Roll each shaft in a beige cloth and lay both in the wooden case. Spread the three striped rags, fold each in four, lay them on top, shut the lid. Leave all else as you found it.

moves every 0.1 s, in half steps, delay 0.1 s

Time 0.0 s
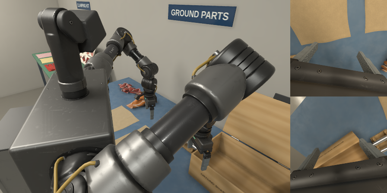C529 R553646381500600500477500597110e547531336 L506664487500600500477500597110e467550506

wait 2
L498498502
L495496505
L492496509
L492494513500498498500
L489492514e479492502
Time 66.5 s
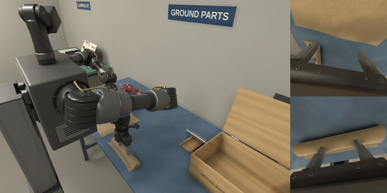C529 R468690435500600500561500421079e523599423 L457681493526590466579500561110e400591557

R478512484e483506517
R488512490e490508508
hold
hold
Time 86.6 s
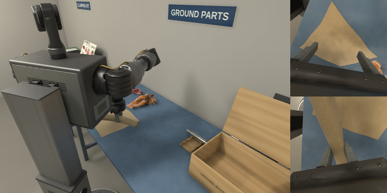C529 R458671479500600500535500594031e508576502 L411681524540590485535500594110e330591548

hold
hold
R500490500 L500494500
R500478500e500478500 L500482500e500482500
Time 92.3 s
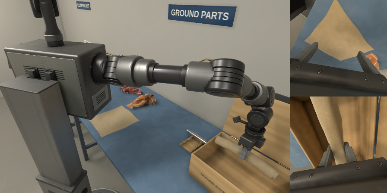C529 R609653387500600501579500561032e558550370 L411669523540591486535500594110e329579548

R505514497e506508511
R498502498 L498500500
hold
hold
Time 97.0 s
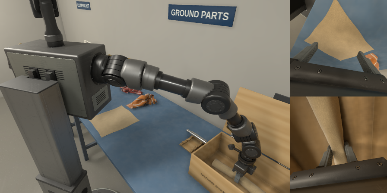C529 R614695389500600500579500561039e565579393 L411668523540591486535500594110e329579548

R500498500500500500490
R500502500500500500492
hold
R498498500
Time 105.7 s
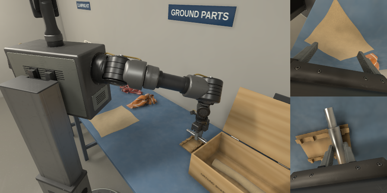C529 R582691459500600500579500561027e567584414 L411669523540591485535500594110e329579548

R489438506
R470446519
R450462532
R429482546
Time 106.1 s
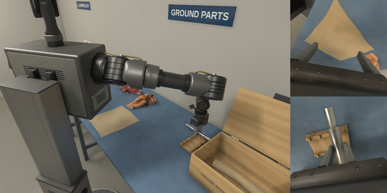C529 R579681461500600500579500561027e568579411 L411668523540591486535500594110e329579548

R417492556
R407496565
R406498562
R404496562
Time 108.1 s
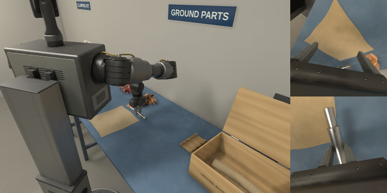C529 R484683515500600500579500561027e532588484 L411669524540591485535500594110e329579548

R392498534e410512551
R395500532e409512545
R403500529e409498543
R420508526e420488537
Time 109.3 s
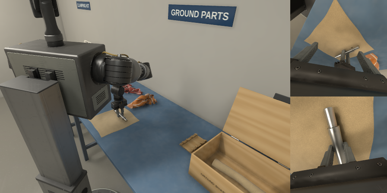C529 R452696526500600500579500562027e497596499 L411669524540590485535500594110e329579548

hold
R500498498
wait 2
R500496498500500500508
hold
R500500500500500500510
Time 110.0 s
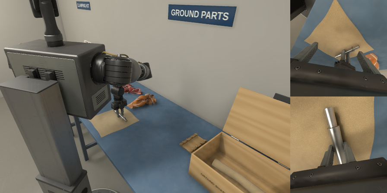C529 R452696526500600500579500562027e497596499 L411669524540590485535500594110e329579548

R500500500500500500506
hold
hold
hold
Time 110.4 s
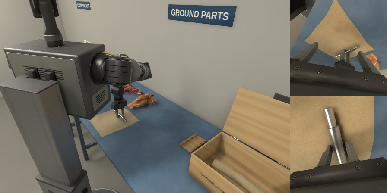C529 R452696526500600500579500562033e497596499 L411668523540590486535500594110e329579548

hold
R500500500500500500507
hold
hold
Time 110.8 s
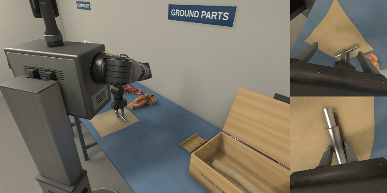C529 R452696526500600500579500562033e497596499 L411669523540590485535500594110e329579548

hold
hold
hold
R500500498500500500504
hold
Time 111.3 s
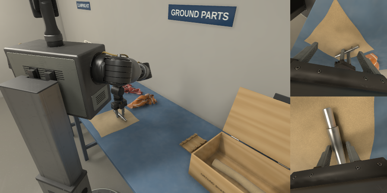C529 R452696526500600500579500562044e497596499 L411669523540590485535500594110e329579548

R500492500
R500480500
R502466500
R507456497
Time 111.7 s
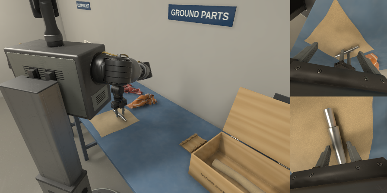C529 R452694526500600500579500562044e497595499 L411669524540590485535500594110e329579548

R518456493500500500497
R537464486
R559480478500502500496 L503502505502502502494
R578494473 L511504516503508505500
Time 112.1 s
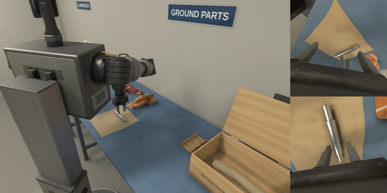C529 R457686524500600500579499562037e503590499 L411669524540590485535500594110e329579548

R585502470500500500497 L519508532505514509482
R586504471 L526512545508520514500
R574508475 L531516554509524518487
R558516480 L534516561511528520500e601476514
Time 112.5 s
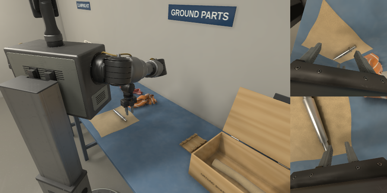C529 R473686519500600501579499561034e518589493 L415670530532593485545499590085e336577550

R537526486 L537518564511528520487e608476509
R520536491 L548520563513528519500
R509540495498500500497 L562526554513526517488
R502536498 L577528548514524515500
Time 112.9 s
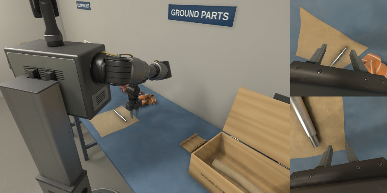C529 R480692516500600500579500561034e524591489 L423675543517598487561500579059e357573552

R500528500 L584530541514524515488
R500518500 L587530538516522515500
R500512500 L581530535514520513492
L572530531512518510500
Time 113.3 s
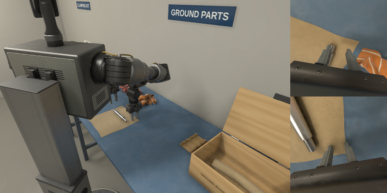C529 R480697516500600500579500561031e523594488 L440681551505600495573500568035e383575546

L553530524511516508500
R498500500 L536534517
L519542509504504503500
L507546505e520550469
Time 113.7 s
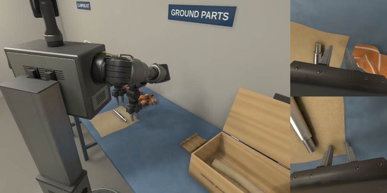C529 R480698516500600500579500561031e522595488 L450687555500600499579500562034e401581536

R500500500 L502544500e511548473
L498540500e506542479
L498530500e505530481
L498522498
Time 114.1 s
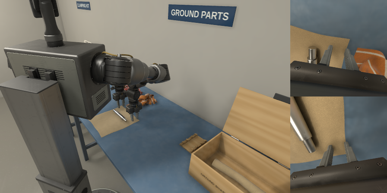C529 R480698516500600500579500561031e523595488 L450695556500600500579500561034e405590530

L500512500
L500508498
hold
L500502500500500500497
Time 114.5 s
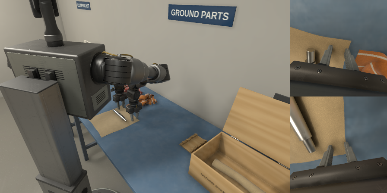C529 R480698516500600500579500561031e522595488 L450698556500600500579500561034e406594528

hold
hold
L500500500500500500496
hold
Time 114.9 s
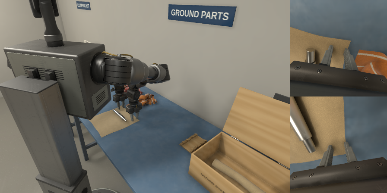C529 R480698516500600500579500561031e522595488 L450698556500600500579500561029e407594528

L500502500500500500503
hold
hold
hold
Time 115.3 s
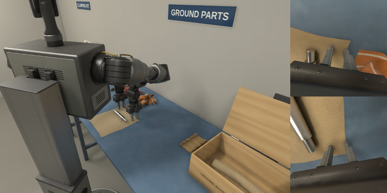C529 R480698516500600500579500561031e523595488 L450698556500600500579500561029e407594528

hold
R498500500500500500496 L498502500500500500496
R496502497500500500491 L496502497500500500492
R496502497 L494502497
R496500497500500500492 L494502497500500500490
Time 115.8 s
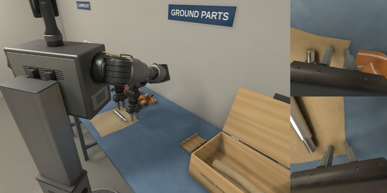C529 R480698516500600500579500561027e522595488 L450698555500600500579500561026e406594528

R496500497
R494502497500500500496 L496502497500500500497
R494502497 L496502497
R495500495500500500496 L494502497500500500497
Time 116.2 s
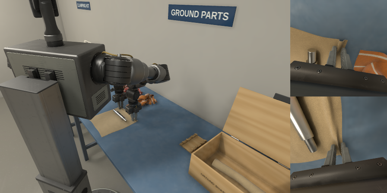C529 R479698515500600500579500561015e522595488 L449698555500600500579500561013e405593530

L494502497
R496502497500500500497 L494502497500500500497
R496502497
R494500497500500500497 L496502497500500500497
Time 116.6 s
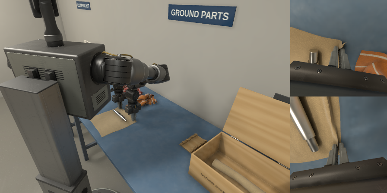C529 R478698515500600500579500561007e522596488 L449698554500600500579499561005e403593531

R496500497 L494502497
R496502497 L494502497
R496502497 L494502497
R495500495
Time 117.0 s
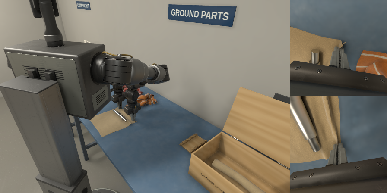C529 R477698514500600500579499561002e522596488 L448698554501600501579499561002e402592532

hold
hold
L498502500
hold
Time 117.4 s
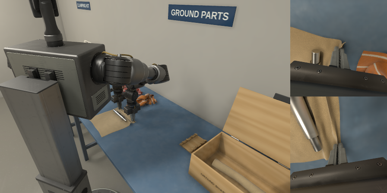C529 R477698513500600500579499561002e522596488 L448698554501600501579499561002e401592532

hold
hold
R500490500 L496492497
R498480500 L493482495
R496474497 L491474494
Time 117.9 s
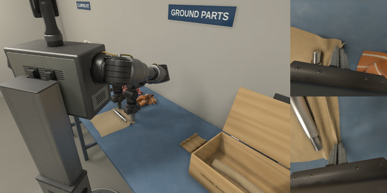C529 R477696513500600500579500561002e522596488 L447697553500600500579499561002e401592533

R493474495502500498500 L487474494500500498500
R489476492505500493500 L486478489503500494500
R486478489508500489500 L486480489508500489500
R484482489509500485500 L486480489510500488500
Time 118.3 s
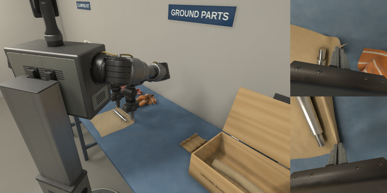C529 R475692512503600503579496561002e522593489 L445692551503600502579497561002e395588538

R484484489511500486500 L484482489511500486500
R482488487511500486500e463492524 L482488487511500486500
R480492484510500488500e457488527 L480490484511500486500
R480494484508500487500e450486530 L480494484508500487500
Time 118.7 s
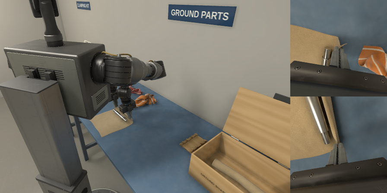C529 R472689510512599510578484561002e517592493 L442689549512599510578484560002e384585544

R480494484509500485500e446492527 L480494486508500487500
R480496484509500485500e441496526 L480498486510500488500
R480500484510500488500e439496524 L480498484510500488500
R480504484510500488500e435498523 L481502482510500488500
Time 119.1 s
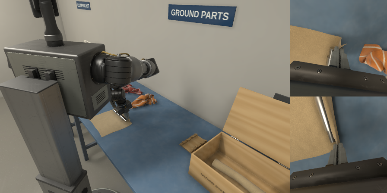C529 R468688507521596516576474559002e506590498 L438688546521597516576474559002e374585546

R480504484510500488500e431500520 L480504484510500488500
R480506484509500485500e424506517 L480508484511500486500
R482506485509500485500e425508513 L480508484509500485500
R482510485508500487500e426512507 L480510486508500487500
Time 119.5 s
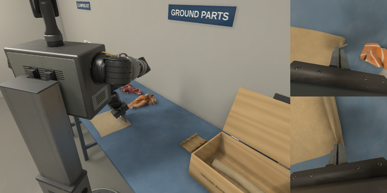C529 R464689504529593522573463557002e493590502 L434689543529593523574463557002e366588547

R482510485508500489500e430510504 L482510487508500489500
R482514487508500489500e435514501 L484514487508500489500
R484516487508500491500e440518497 L484516487508500491500
R484516487506500491500e442516496 L484516487508500491500
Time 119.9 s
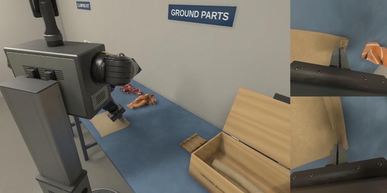C529 R461691501536589528570455555002e479592503 L430691540536589528570455555002e359592547

R486514489505500493500e444512494 L484514489505500493500
R491508492505500495500e462506495 L491510494503500494500
L496506497
hold
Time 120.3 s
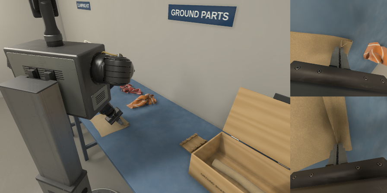C529 R458694499540586531568450553002e469595502 L428694539540587530568450553002e354596546

R502502500
hold
hold
hold
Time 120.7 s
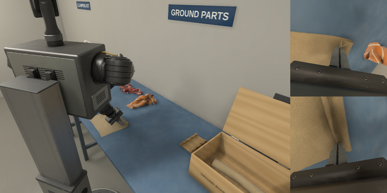C529 R459694500540586531568450553002e469595502 L428694539540587530568450553002e353596546

hold
R500498498
hold
hold
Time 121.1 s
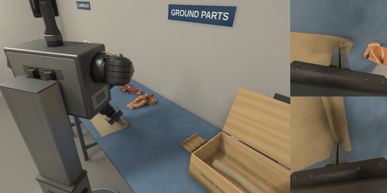C529 R458694499540586531568450553002e469595502 L428694539540587530568450553002e353596546

hold
R498502498500500500507 L498500498502500500510
R496502497500500500514 L496502497502500500514
R497504495 L495502495
R497502495500500500508 L494502497500500500518
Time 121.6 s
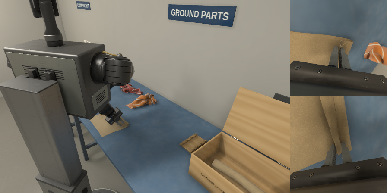C529 R458694499540586531568450553016e469595502 L428694538539587531569450553013e353596546

R495502495 L496502497
R494502497 L496504497e491510496
L498502498
L498498498
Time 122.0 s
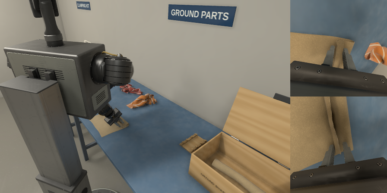C529 R457694498540587531568450553024e468596502 L427695538539587531569450553024e352597545

R495488495e483482505 L497488495e484502499
R489474492e470468509 L489478492
R483462491e467458512 L483466491
R485458495498504502504e481456513 L481460495498500500507
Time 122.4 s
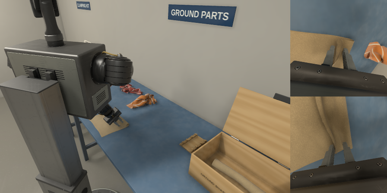C529 R456691497539587531568450553024e465593502 L425692537539587531569450553024e349597545

R488466498494512511500 L484462501489500506500
R493476503491522519507 L484468509479502513515
R497484508488526524500 L487472518473502517500
R498484510487528526511 L484474523470502521508
